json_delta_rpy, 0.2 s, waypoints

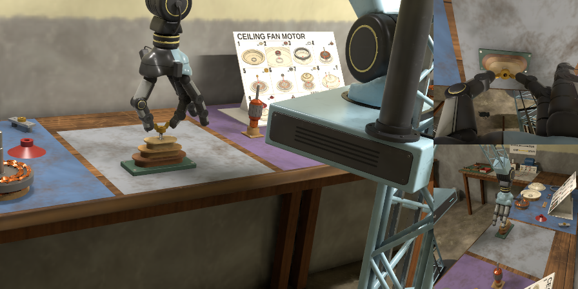R 519 159 118, 0 -3 -100, -25 -97 3, 42, tips 0 -35 176, 30 109 170, 0 30 178, -30 100 174. Camera -452 1152 540, 59 -74 -32, -75 -65 10

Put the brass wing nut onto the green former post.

{"arm": {"position": {"x": 0.1, "y": 0.0, "z": -5.1}, "grip": 0.17, "thumb": {"thumb_x": 0.0, "thumb_y": 5.2, "thumb_z": -1.0}, "index": {"index_x": 0.0, "index_y": 1.7, "index_z": -1.2}, "middle": {"middle_x": 0.0, "middle_y": -6.9, "middle_z": -1.6}, "ring": {"ring_x": 0.0, "ring_y": -0.1, "ring_z": 0.1}}}
